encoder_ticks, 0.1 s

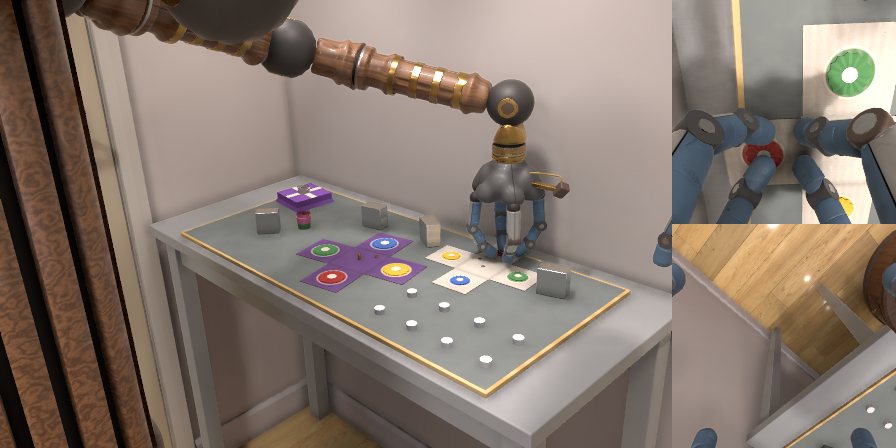R joints 91 106 -109 117 96 -66 -68, 483 -573 241, 0 0 -100, 0 100 0, 195, tips 0 -110 179, 109 0 179, 0 109 179, -109 0 179. L joints 10 69 -96 66 -107 77 -73, 739 -56 31, 0 0 -100, -67 -74 0, 29, tips 0 24 179, 24 0 178, 0 -24 178, -24 0 179. Torso joints 387. Camera -241 -773 598, 57 72 -39, 76 -64 -7
3082,3249,803,3381,3138,1299,1278,195,0,-110,179,109,0,179,0,109,179,-109,0,179,2157,2837,958,2801,828,2920,1222,29,0,24,179,24,0,178,0,-24,178,-24,0,179,387

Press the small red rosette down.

3083,3250,803,3382,3138,1299,1279,195,0,-110,179,109,0,179,0,109,179,-109,0,179,2176,2840,955,2840,827,2927,1247,60,0,40,179,39,0,178,0,-43,179,-40,0,179,387
